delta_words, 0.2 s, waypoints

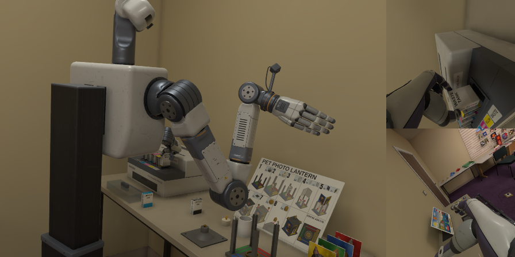R 387 108 1063, 93 36 10, 11 0 -99, 96, tips 15 -12 123, 21 106 124, 4 106 125, -13 107 122, -28 104 102. L -103 431 1861, -47 58 67, -83 -4 -55, 29, tips 14 -15 124, 15 -73 125, 6 -45 63, -10 -42 56, -22 -41 51. Base. Camera 632, 1 15 99, 100 -7 0

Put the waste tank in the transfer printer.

R down 1 L down 6 tipaway 1 ccw 1 close 15t502484498i502516497m500501501r500500500l501501501 B500500500
